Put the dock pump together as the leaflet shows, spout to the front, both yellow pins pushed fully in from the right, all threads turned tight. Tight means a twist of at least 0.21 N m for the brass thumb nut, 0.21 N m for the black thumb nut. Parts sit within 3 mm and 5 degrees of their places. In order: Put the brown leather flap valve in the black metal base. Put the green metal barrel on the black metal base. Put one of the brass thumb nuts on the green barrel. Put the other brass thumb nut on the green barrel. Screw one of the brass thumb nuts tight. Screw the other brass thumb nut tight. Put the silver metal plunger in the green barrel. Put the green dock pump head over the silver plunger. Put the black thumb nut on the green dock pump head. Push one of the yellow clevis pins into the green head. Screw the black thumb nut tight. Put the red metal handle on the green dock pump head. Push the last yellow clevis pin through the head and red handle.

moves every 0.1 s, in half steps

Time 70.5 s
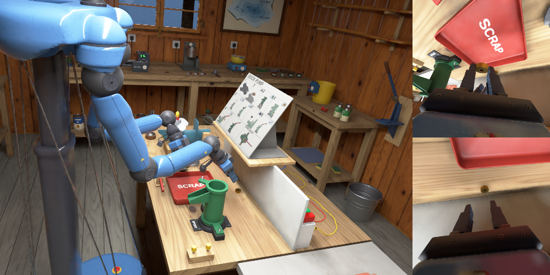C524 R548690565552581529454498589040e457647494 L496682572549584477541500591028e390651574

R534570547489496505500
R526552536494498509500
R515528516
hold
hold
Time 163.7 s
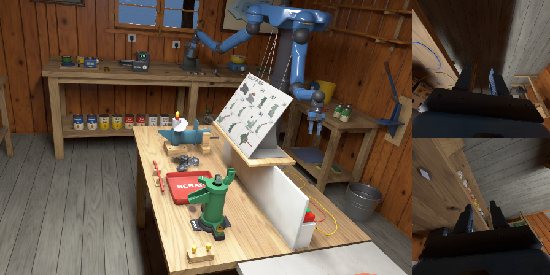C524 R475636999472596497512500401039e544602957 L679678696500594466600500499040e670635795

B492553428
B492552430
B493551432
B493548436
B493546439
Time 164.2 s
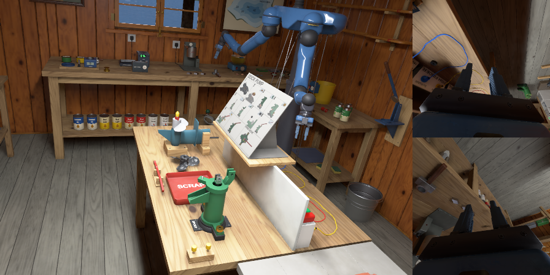C524 R537636999472596504485500401039e590602961 L651678674490594467596500473040e668635771

B493543442
B494540445
B494537450
B494534455
B494531459
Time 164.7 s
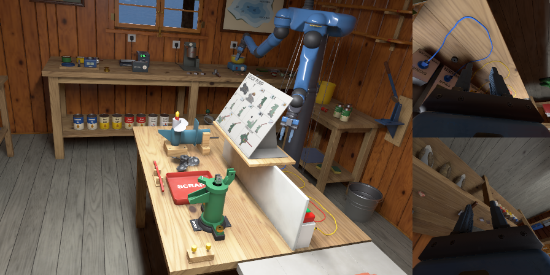C524 R587636999474596510466500406039e624602956 L626678662484594470589500454040e662635754

B495527463
B496524468
B497520473
B497516478
B497512484
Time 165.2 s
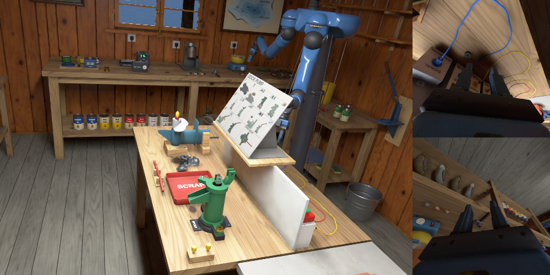C524 R615636999475596513455500411039e643602950 L610679658481594472583500444040e658635745

B498508489
B499504494
hold
hold
hold
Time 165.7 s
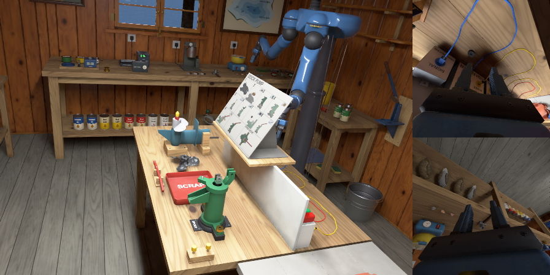C524 R621636999476596513453500412039e647602948 L608678657480594472581500442040e657635743

hold
hold
hold
L482524495
L463552488500498500500
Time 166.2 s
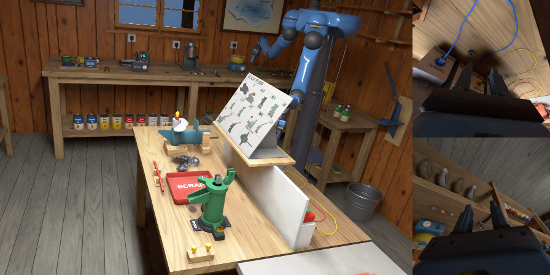C524 R621636999476596513453500412039e647602948 L606680657480594472582500442040e656634743

L450568485
L445572481500498500500
L454564485500498500500
L466546489500498500500
L482522495
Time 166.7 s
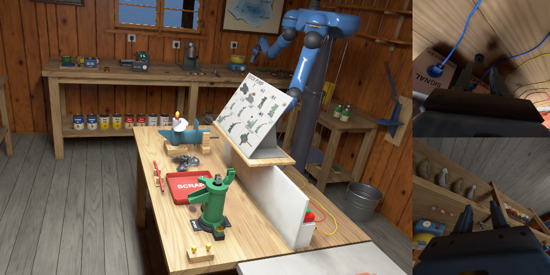C524 R620636999476596513453500412039e647602948 L594698653481594472583500444040e648630735

L494504499
hold
hold
hold
hold
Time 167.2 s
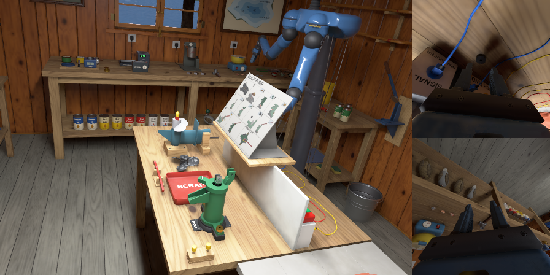C524 R621636999476596513453500412039e647602948 L593698653481594472583500444040e648630735

R488506464502498499496 L495520496
R476516427502496496494 L490536492500498500500
R465526408502494496500 L488540489
R460532399504494495500 L490540488
R458540396505494497500 L492538488
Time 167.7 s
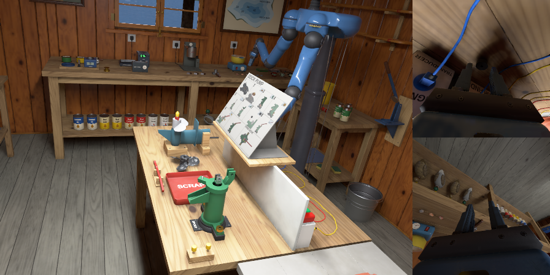C524 R613642999478596516457505410033e644617934 L590708650481594472583500445040e644627730

R457542399503494498500 L494530492498500501460
R458542401502496496500 L498516497
R458542401502494496500
R460542399499494496500
R462540398498494497500 L500500500
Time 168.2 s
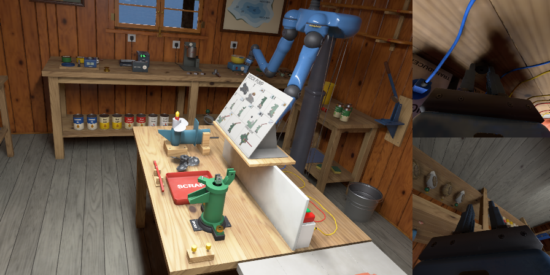C524 R601654983481597517461508408033e643631910 L590711649481594471583500445028e642624727

R462538396495494496500
R464536394494494494500
R464536394494492494500
R464536394494492494500
R465536393494494494500
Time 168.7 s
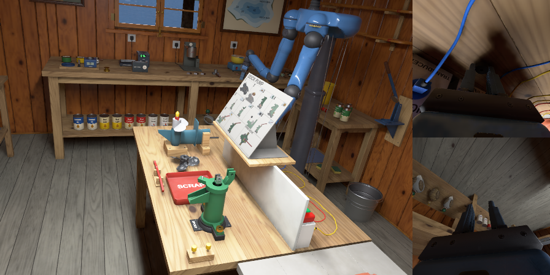C524 R591664953485598511468506406033e646637891 L590711649481594471583500445028e642624727

R467536395493494493500
R467536395492492491500
R467536392492492491500 L503496501
R467538388491494489500 L507468510
R468536389490494488500 L510436519
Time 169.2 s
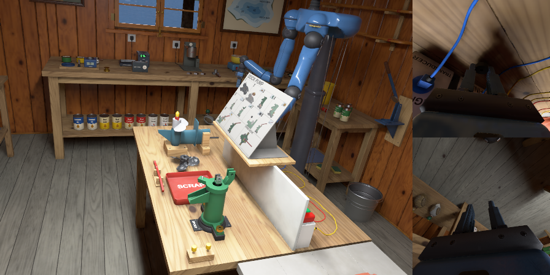C524 R582674923495600504474503403033e650639881 L591706651481594471583500445028e644626730

R474528414491494489500 L507416524500506500500
R484520443493496490500 L494406528498510501500
R491510472 L467400534495520503500
R497502492497498499500 L442398539493528504500
L425400550492530506500
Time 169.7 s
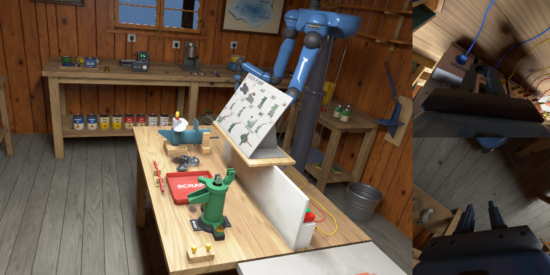C524 R579678912500600500477500403033e649639879 L583680660474592471573499431028e648631739

L416408565493528507500
L417420581496524508500
L421430595496520508500
L430442608496518505500
L442452620499516503500
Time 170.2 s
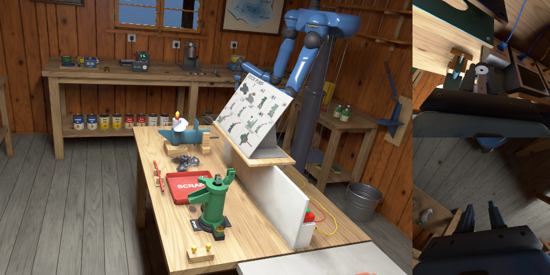C524 R579678912500600500477500403033e649639879 L562661685463589473557499418028e644633747

L454460626501516502500
L463466632503516501500
L472474636504516499500
L479478639503518498500
L485484640505520497500
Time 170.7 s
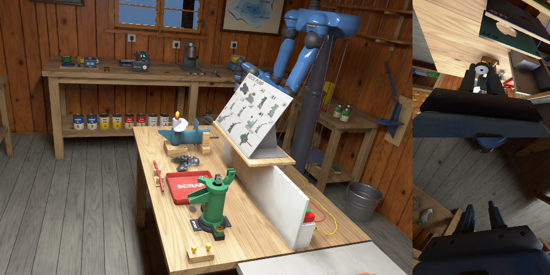C524 R579678912500600500477500403033e649639879 L554653723460590481544500410028e644635758

L490486641504520495500
L494486640504520495500
L496488642504520495500
L496490642504520495500
L496490642502520496500
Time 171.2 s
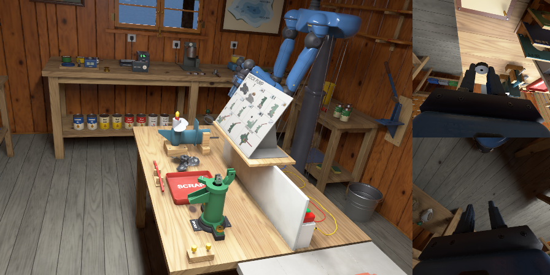C524 R579678912500600500477500403033e649639879 L552649762461592490526501403028e644635767

L496488642502522496500
L496486642501522494500
L493486641501520494500
L491486643501520494500
L493484641501522497500
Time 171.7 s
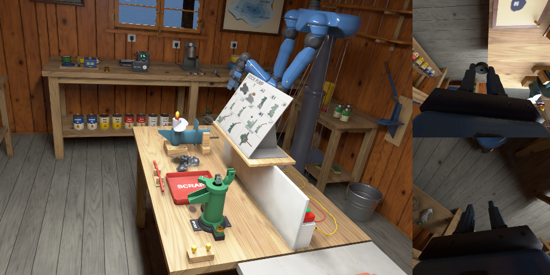C524 R579678912500600500477500403033e649639879 L550645801464593497507500400028e637632778

L492484637501520497500
L495488619501518497500
L495490594501514497500
L496494553
hold
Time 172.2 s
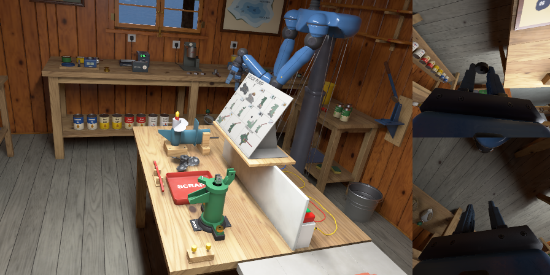C524 R579678912500600500477500403033e649639879 L549643825466594501495500400028e630627790

hold
L501500497
hold
B501497504
B502492512
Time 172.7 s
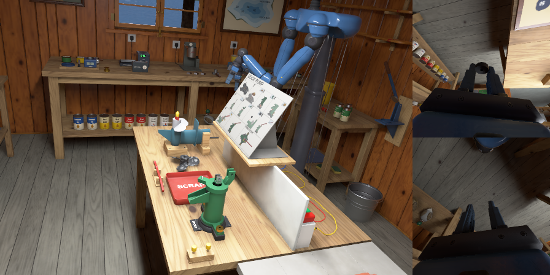C524 R578678912500600500478500402033e649639880 L549643824466594501496500400028e630627790

B503486521
B504481528
R498502504 B505477536
B506472543
B508467550
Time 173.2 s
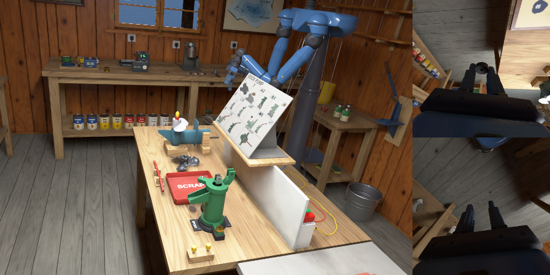C524 R562678909500600500491500400033e638639886 L546643818466594497509500400028e631627795

B509463557
B510461563
B511458567
B513454572
B513452575
